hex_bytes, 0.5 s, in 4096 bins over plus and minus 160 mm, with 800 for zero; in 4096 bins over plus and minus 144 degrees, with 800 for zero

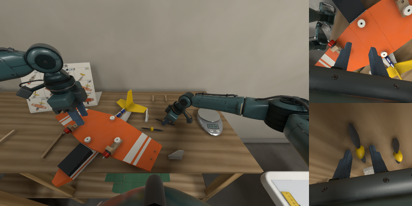R 63 476 437, -42 89 19, -41 0 -91, 36. L -268 283 275, 0 100 0, -21 0 98, 36. Base. Head 0 38. Camera 494, 0 62 79, 100 0 0

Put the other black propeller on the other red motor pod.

800800800800800800FF7800800800800800800AB5800800800800800
